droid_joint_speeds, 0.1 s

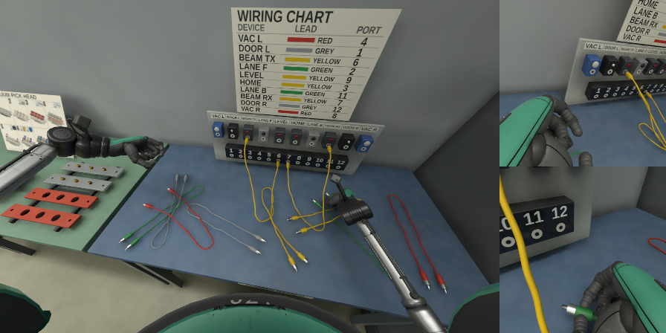R joints -11 24 -4 107 -9 -55 93, 469 -325 20, 47 26 -84, 48 -87 0, 1, tips 18 33 107, 19 55 109, 7 43 67, -10 40 59, -22 40 54. L joints 25 65 -24 87 118 -61 -2, 482 290 216, -22 -73 -65, -97 24 5, 11, tips 17 -28 106, 17 -66 108, 6 -43 74, -10 -40 66, -22 -39 60. Torso joints 384. Base. Head 0 45. Camera 89 0 594, 70 0 -72, 0 -100 0

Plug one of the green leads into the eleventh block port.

[0.02, 0.18, -0.04, 0.16, 0.12, -0.17, 0.08, 1.00, -0.010, -0.040, 0.020, -0.010, 0.030, 0.020, 0.000, 0.001, -0.015, 0.000, 0.003, -0.015, -0.002, 0.005, -0.011, 0.02, -0.01, -0.01, -0.01, -0.01, -0.01, 0.01, 0.88, 0.000, 0.000, 0.000, 0.000, 0.000, 0.000, 0.000, 0.000, 0.000, 0.000, 0.000, 0.000, 0.000, 0.000, 0.000, -0.002, 0.000, 0.000, 0.00, 0.00, 0.00]
